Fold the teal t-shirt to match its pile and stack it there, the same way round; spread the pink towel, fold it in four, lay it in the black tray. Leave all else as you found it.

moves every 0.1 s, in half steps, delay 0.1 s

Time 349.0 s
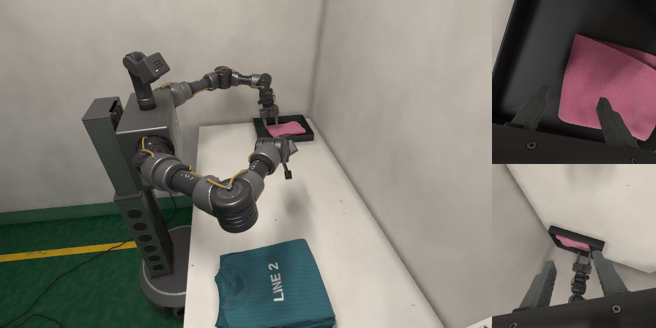C538 R537651463523561576416552484049e492608354 L535701608517598507591482536063e465620607

L498500500500498500500
hold
hold
L502510502500500500497
L504518504500502500493
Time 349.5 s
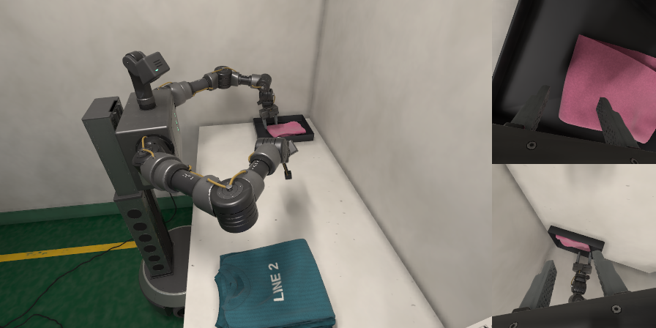C538 R537651462523561576416552484049e492608354 L535701608516598507591482538063e465621607

L506528504
L506530504500500498493
L506534504
L506532506500500498496
L506528506
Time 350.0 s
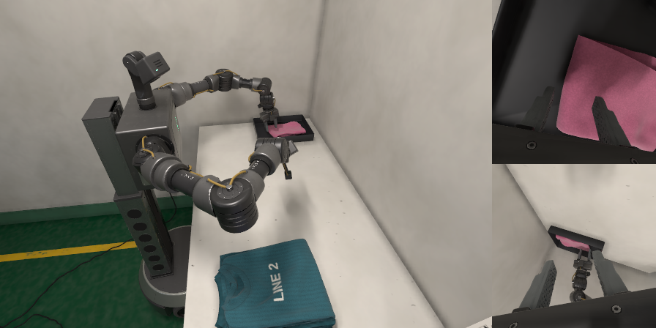C538 R537651462523561576416552484049e492608354 L536708610517598507591482537047e466625605

L504524504
L502516502
hold
L500500500
hold
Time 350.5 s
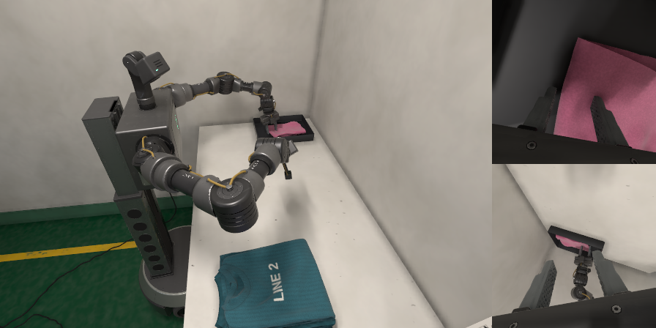C538 R537651462523561576416552484049e492608354 L537712610517598507591481537047e466627605

hold
L500504500
L500508500
L500512500
L500510500
L500508500
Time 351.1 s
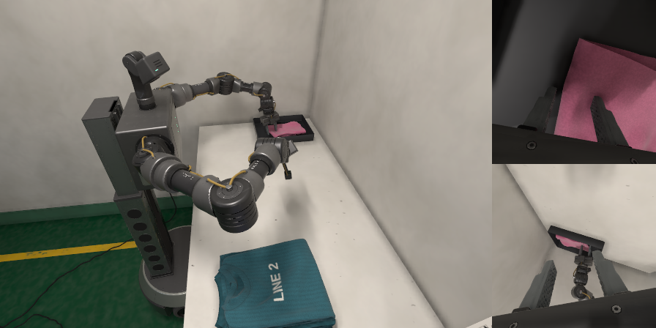C538 R537651462523561576416552484049e492608354 L537714610518598507591481537047e467628604

hold
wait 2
L502504502502502498494
L506504502502502496488
L508504503502500494500
L506504502502500494490
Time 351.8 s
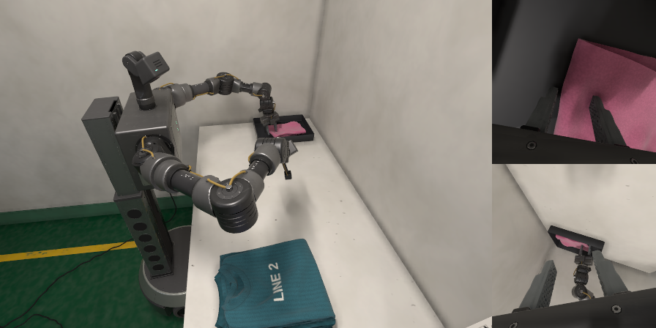C538 R537651462523561576416552484049e492608354 L538714611520598508591478536036e466629606

L506504504503500492490
L506504502503500492493
L506504504505500490500
L506504504505500488492
L508504503503500490500
